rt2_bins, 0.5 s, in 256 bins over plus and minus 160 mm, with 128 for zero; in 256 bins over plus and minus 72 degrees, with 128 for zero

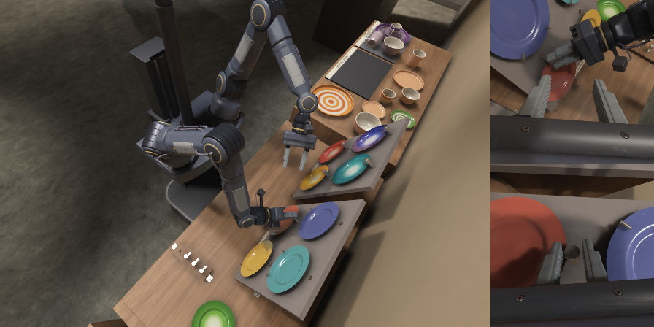R 592 -51 233, 59 68 -43, 44 18 88, 24. L 496 35 410, 35 -62 -70, -87 -49 1, 50. Base. Camera 589 -441 1147, -27 43 -86, 78 62 6

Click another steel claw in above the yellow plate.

0 107 110 142 128 128 128 154 128 128 128 128 128 128 140 128 128 128
